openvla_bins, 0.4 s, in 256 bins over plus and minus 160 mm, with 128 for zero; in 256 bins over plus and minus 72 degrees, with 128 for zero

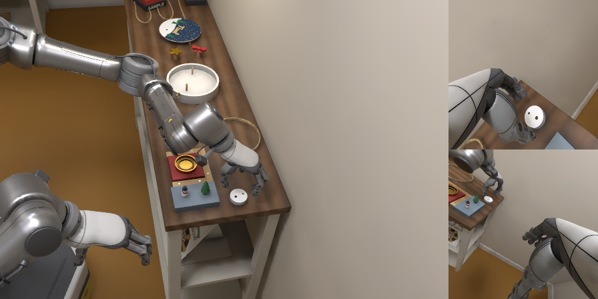R -217 199 874, -8 68 73, 98 -8 19, 104, tips 9 -10 133, 25 112 135, 7 113 135, -11 113 131. L 43 98 1198, -9 67 73, -99 -13 1, 61, tips 12 -13 134, 26 -89 136, 7 -90 135, -11 -44 71. Camera 995, 8 -68 -73

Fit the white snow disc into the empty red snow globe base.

128 128 128 128 128 128 255 128 128 128 128 128 128 128 128 128 128 128 128 126 137 136 128 128 128 149 128 128 128 128 128 128 128 128 128 128 128 128
